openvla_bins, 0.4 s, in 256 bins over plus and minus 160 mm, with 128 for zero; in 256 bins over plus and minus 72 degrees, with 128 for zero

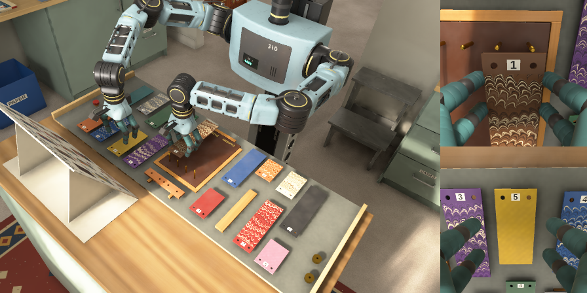R -319 -48 1110, -6 70 71, -78 -48 40, 63, tips 19 -40 131, 19 40 131, -19 40 131, -19 -40 131. L -119 -5 1104, -6 70 71, -78 -48 40, 53, tips 19 34 131, 19 -35 131, -19 -35 131, -19 35 131. Base. Camera 862, 6 -70 -71

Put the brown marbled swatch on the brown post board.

128 128 128 128 128 128 145 128 128 128 128 128 128 128 128 128 128 128 128 124 133 127 128 129 128 87 128 128 128 128 128 128 128 128 128 128 128 128 128 128 128
